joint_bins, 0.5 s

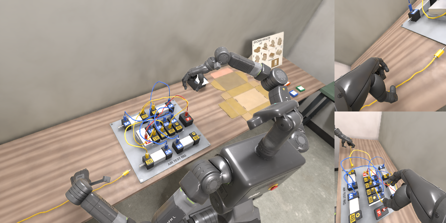R joints 110 21 -83 80 115 -65 12, 480 59 1150, -25 18 -95, 57 82 1, 45, tips 15 17 124, 24 76 125, 6 77 125, -10 40 66, -21 39 59. L joints -27 50 65 92 72 -83 -30, 250 665 895, -2 0 -100, -100 -7 2, 28, tips 16 -17 108, 16 -76 109, 6 -44 75, -10 -40 66, -21 -39 60. Torso joints 275. Base. Camera -169 534 1863, 57 -31 -76, -37 -92 10

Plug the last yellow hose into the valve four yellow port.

128 128 128 128 128 128 128 120 128 128 128 128 128 128 128 128 128 128 128 128 128 128 128 133 114 110 121 121 148 116 41 128 125 128 128 132 128 128 128 127 128 128 128 128 128 128 128 128 128 128
